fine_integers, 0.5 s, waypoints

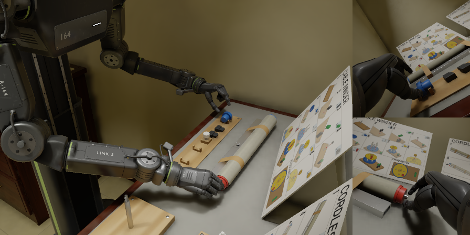R 532 -14 25, 41 51 -76, 90 -6 44, 8, tips 13 25 105, 13 54 105, 5 37 63, -8 34 56, -18 33 51. L 392 352 58, 68 -23 -69, -70 4 -71, 29, tips 13 -10 105, 13 -68 105, 5 -37 62, -8 -34 56, -18 -33 50. Base. Camera 792 -622 639, -45 73 -51, 86 50 -4
53246,-1428,2489,-19785,-21192,-10648,791,1261,2462,10471,1268,5362,10517,539,3665,6279,-841,3367,5576,-1830,3312,5058,39239,35153,5801,-16954,19362,-9494,2930,1272,-1035,10463,1263,-6789,10549,502,-3661,6235,-834,-3372,5568,-1815,-3289,5019,0,0,0

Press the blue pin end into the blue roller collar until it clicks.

53254,-1373,2491,-19932,-21284,-10563,831,1305,2473,10475,1253,5408,10590,531,3582,6249,-846,3320,5530,-1815,3311,5064,40679,35069,3201,-19086,21319,-7133,2918,1216,-1030,10458,1266,-6792,10548,500,-3656,6236,-835,-3373,5573,-1799,-3297,5021,61,-26,-3
